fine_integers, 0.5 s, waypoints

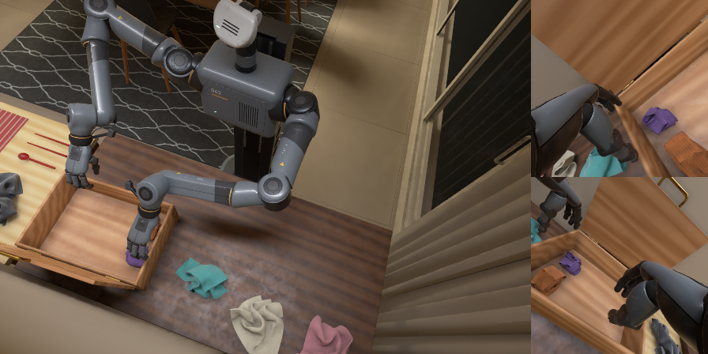R 513 -359 1043, 5 1 -100, 99 12 5, 34, tips 17 22 123, 26 72 124, 6 72 125, -15 72 121. L 617 -110 994, 1 0 -100, -100 -1 -1, 84, tips 17 4 124, 28 -97 125, 6 -97 125, -17 -97 121. Base. Camera 783 296 2074, -44 -11 -89, -38 92 8
51324,-35872,104280,20691,23290,617,3374,1660,2182,12303,2583,7217,12439,560,7195,12452,-1486,7230,12063,61721,-10951,99374,-22296,22054,-53,8420,1693,355,12355,2819,-9724,12503,560,-9707,12458,-1710,-9715,12102,0,0,0

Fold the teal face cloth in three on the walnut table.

51933,-35654,104002,20708,23321,550,3383,1670,2175,12305,2546,7224,12436,560,7190,12455,-1450,7237,12059,62274,-10741,99090,-22329,22082,-7,8376,1706,307,12359,2781,-9723,12505,560,-9755,12455,-1677,-9649,12096,-59,0,2309
